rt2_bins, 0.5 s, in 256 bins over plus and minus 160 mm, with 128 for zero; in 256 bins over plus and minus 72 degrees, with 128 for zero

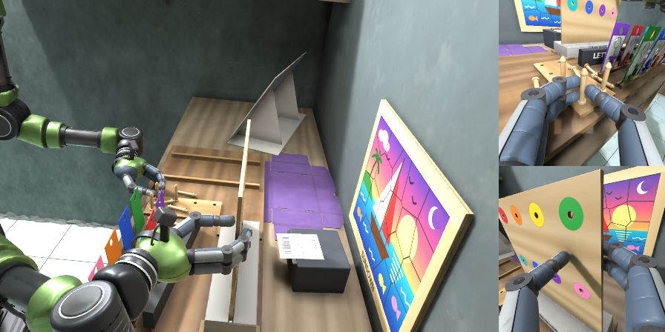R 637 -394 228, 91 41 0, 41 -91 0, 31, tips 0 -25 145, 12 23 147, -12 23 147. L 483 -14 46, 63 -77 -12, -77 -64 0, 5, tips 0 12 146, 12 -10 147, -12 -10 147. Base. Camera 565 -845 614, 16 85 -50, 99 -13 9

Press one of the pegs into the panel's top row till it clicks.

0 128 128 128 128 128 128 193 128 128 128 128 128 128 128 128 128 133 118 161 133 118 121 255 128 125 127 128 130 127 128 131 127 128 128 128
